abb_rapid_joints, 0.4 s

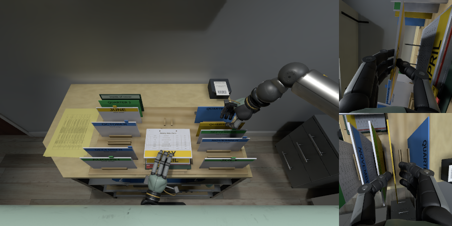R joints 52 57 -60 100 -75 -9 125, 517 -267 177, 11 29 -95, 99 -4 11, 16, tips 0 -18 145, 23 16 147, 0 16 147, -23 16 146. L joints -15 17 -64 84 57 32 20, 371 16 114, 94 -29 17, 16 -5 -99, 0, tips 0 8 144, 23 -7 146, 0 -7 146, -23 -7 146. Torso joints 898. Base. Head 0 55. Camera 125 -2 794, 57 0 -82, 0 -100 0
T_ROB_R: MoveAbsJ [52.4,57.5,-60.0,100.3,-74.8,-9.5,124.9], vmax, fine, tool0;
T_ROB_R: g_MoveTo 16.4;
T_ROB_R: Set_thumb [0.0,-17.9,144.9];
T_ROB_R: Set_index [23.0,16.0,146.7];
T_ROB_R: Set_middle [0.0,16.1,146.8];
T_ROB_R: Set_ring [-23.0,16.1,146.4];
T_ROB_L: MoveAbsJ [-15.0,17.1,-64.0,83.5,56.8,32.3,19.7], vmax, fine, tool0;
T_ROB_L: g_MoveTo 0.0;
T_ROB_L: Set_thumb [0.0,8.0,143.9];
T_ROB_L: Set_index [23.0,-7.0,146.1];
T_ROB_L: Set_middle [0.0,-6.8,146.0];
T_ROB_L: Set_ring [-23.0,-6.6,146.1];
Set_torso [898.3];
Set_base [0.0,0.0,0.0];
Set_head [0.0,55.0];

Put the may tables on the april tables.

T_ROB_R: g_MoveTo 16.2;
T_ROB_R: Set_thumb [0.0,-18.2,145.0];
T_ROB_R: Set_index [23.0,15.6,146.7];
T_ROB_R: Set_middle [0.0,15.7,146.8];
T_ROB_R: Set_ring [-23.0,16.6,146.6];
T_ROB_L: MoveAbsJ [-15.0,15.0,-62.7,78.9,56.7,34.6,21.8], vmax, fine, tool0;
T_ROB_L: Set_thumb [0.0,-21.7,124.2];
T_ROB_L: Set_index [23.0,10.4,137.6];
T_ROB_L: Set_middle [0.0,9.5,137.7];
T_ROB_L: Set_ring [-23.0,10.7,137.6];
Set_base [-0.1,-0.1,0.0];
